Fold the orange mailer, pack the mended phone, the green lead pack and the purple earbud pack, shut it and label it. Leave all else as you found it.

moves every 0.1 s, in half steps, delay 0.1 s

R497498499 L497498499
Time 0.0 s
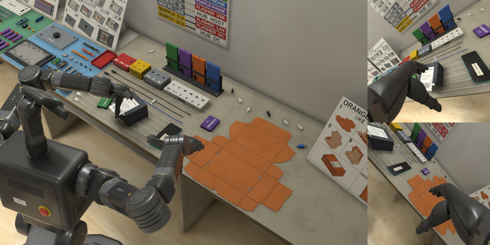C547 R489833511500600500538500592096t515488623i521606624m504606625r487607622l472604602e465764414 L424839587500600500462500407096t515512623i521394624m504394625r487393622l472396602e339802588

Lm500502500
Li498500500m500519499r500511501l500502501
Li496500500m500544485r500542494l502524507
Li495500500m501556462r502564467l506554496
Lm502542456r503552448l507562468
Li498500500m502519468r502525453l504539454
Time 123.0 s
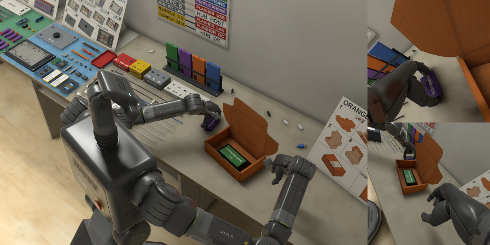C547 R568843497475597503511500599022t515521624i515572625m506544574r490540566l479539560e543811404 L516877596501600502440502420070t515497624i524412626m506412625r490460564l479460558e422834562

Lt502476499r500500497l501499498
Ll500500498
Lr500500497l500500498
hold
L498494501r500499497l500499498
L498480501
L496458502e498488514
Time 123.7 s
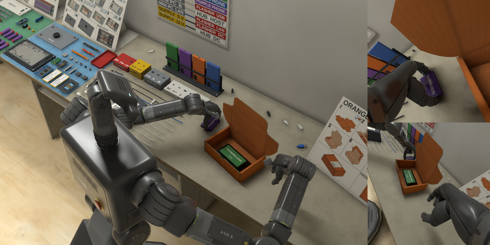C547 R568843497475597503511500599022t515521624i515572625m506544574r490540566l479539560e543811405 L516877596501600501440502420069t515496624i524412626m506412625r490460559l479460554e422834562

L494432501m500511498r500499498l500499498e498482521
L493418499e501478522
L492414497e504478520
L493414499r499499499
L493414499
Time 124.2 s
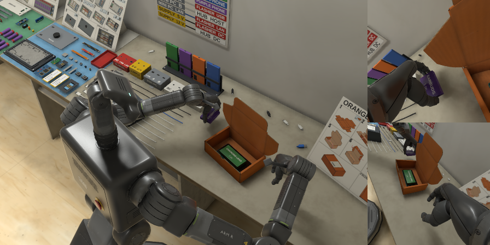C547 R568842497476597503511500599022t515521624i515572625m506544574r490540566l479539560e543810404 L515862596502600502440503420069t515496624i524412626m506412625r490459556l478458551e422830566

L495430498
L496462500
hold
hold
hold
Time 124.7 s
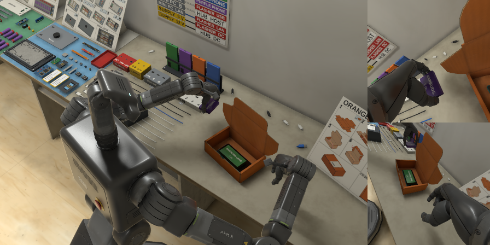C547 R568843497475597503511500599022t515521624i515572625m506544574r490540566l479539560e543810404 L514849596501600502441502420069t515496624i524412626m506412625r490458556l478458551e424827569

L481494487500516500500
L462490473500532500500
L447490469500542500500
L449490468500542500500
L451490469500542500500
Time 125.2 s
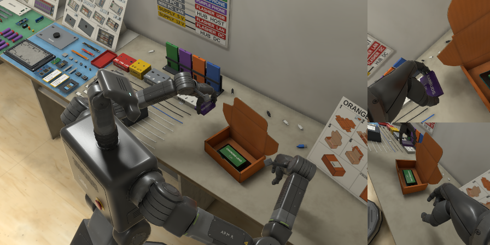C547 R568843497475597503511500599022t515521624i515572625m506544574r490540566l479539560e543810404 L508848592501600502428502431069t515496624i524412626m506412625r490458556l478458551e415827571

L461492467500542500500
L487496464498542501500
L517498460498542501500
L533500457498542501500
L537500455500542500500
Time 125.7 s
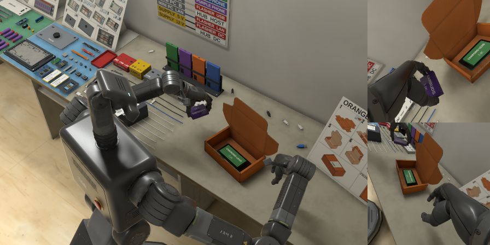C547 R568843497476597503511500599022t515521624i515572625m506544574r490540566l479539560e543810405 L503847584502600501408502462069t515496624i524412626m506412625r490458556l478458551e405825573

L537500455499542498500
L535500456499540498500
L534500459499540498500
L536500458500542500500
L536502458500542500500t500476499r500499500
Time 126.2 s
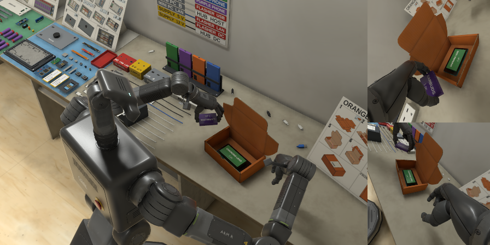C547 R568843497476597503511500599022t515521624i515572625m506544574r490540566l479539560e543810404 L512847573502600500400502497069t515496624i524412626m506412625r490458556l478458551e413824573

L535500456500542500500
L533500457500540500500
L535500456499542498500
L537500455499542498500
L535502456500540500500
